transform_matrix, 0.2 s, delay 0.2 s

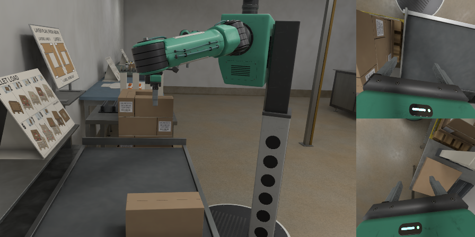R 550 -483 1113, 2 0 -100, 53 85 1, 75. L 401 256 1009, 0 0 -100, -46 89 -1, 99. Base. Camera -154 1406 1267, 34 -90 -26, -93 -37 4
right matrix: -0.849 0.528 0.022 0.550 0.528 0.849 -0.003 -0.483 -0.020 0.009 -1.000 1.113; gripper: 0.075
left matrix: -0.888 -0.460 0.004 0.401 -0.460 0.888 -0.005 0.256 -0.002 -0.006 -1.000 1.009; gripper: 0.099
base: 0.000 0.000 0.000

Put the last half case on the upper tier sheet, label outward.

right matrix: -0.849 0.528 0.022 0.549 0.528 0.849 -0.003 -0.482 -0.020 0.009 -1.000 1.113
left matrix: -0.888 -0.461 0.002 0.345 -0.461 0.888 0.000 0.365 -0.001 -0.001 -1.000 0.990
